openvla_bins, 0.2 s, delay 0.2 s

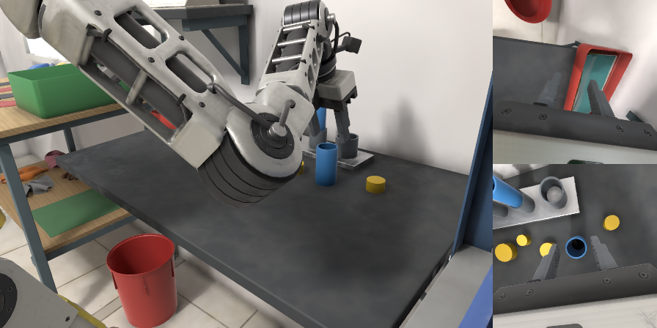R 153 -59 685, 31 73 62, 71 25 -65, 52. L -291 -181 997, 37 65 66, 60 -71 37, 45. Base. Camera 335, -4 -91 -41

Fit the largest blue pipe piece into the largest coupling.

128 132 130 128 128 128 120 128 128 128 128 128 128 104 128 128 128
